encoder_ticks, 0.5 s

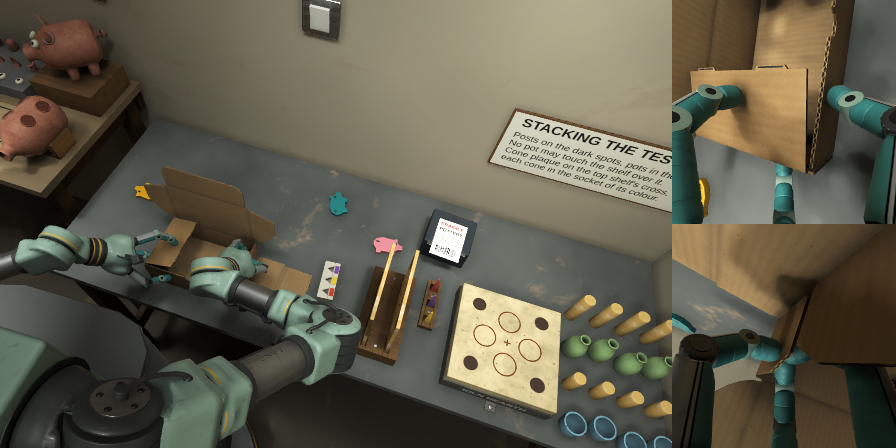R joints 49 35 -89 112 39 -93 24, 497 -136 49, 61 0 -79, 0 100 0, 0, tips 0 -11 132, 5 4 132, -6 4 132. L joints 17 34 -49 119 48 -67 103, 432 55 71, 46 -53 -71, -84 -51 -17, 81, tips 0 49 146, 42 -23 146, -42 -24 146. Torso joints 438. Base. Camera 34 -431 1034, 54 10 -84, 26 -96 6
2601,2444,1036,3321,2493,995,2325,0,0,-11,132,5,4,132,-6,4,132,2246,2436,1489,3400,2589,1289,3221,81,0,49,146,42,-23,146,-42,-24,146,438,0,0,2048

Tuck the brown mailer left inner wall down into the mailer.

2601,2443,1035,3321,2492,995,2325,0,0,0,124,-9,-5,119,8,-5,119,2352,2416,1427,3379,2723,1098,3245,56,0,39,145,32,-17,145,-33,-19,146,438,0,0,2048
